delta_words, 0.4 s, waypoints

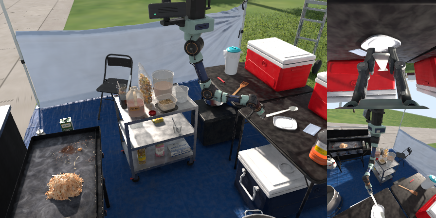R 730 1110 1543, 59 77 23, -36 -1 93, 24. Base. Camera 1978, -2 55 83, 100 3 0

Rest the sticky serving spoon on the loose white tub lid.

R down 71 near 9 ccw 1 tipright 1 close 23 B500500500
